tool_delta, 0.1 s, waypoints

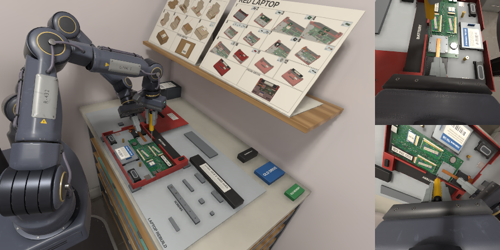R -106 482 728, 0 100 1, -93 0 36, 16. L -176 571 789, 42 70 -58, -81 0 -59, 0. Base. Camera 620, 5 55 83, 100 -10 0

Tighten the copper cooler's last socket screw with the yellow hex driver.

R500500498500500495484 L499500501500499500500 B500500500
